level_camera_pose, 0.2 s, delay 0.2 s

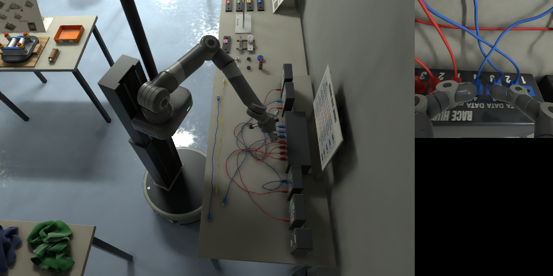R 270 1427 868, 44 89 4, 1 -5 100, 16, tips 0 -22 158, 30 126 156, 0 18 160, -30 126 156. Base. Camera 1507, -7 86 51, 100 8 0
R567857467544589504501495600016t500500500i500500500m500500500r500500500 B500500500

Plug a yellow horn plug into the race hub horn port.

R553852484542589516476493597021t500499500m500503500r500499501
